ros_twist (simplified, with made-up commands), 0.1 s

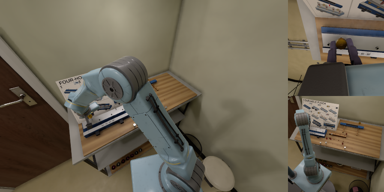R 431 433 113, 25 18 -95, 56 -83 -1, 25. Head -12 45. Camera 20 168 642, 69 -14 -71, -20 -98 0

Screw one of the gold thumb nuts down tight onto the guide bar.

twist: {linear: {x: 0.000, y: 0.000, z: -0.050}, angular: {x: 0.00, y: 0.00, z: 0.00}}
gripper: {position: 0.000}
head: {pan: 0.00, tilt: 0.00}
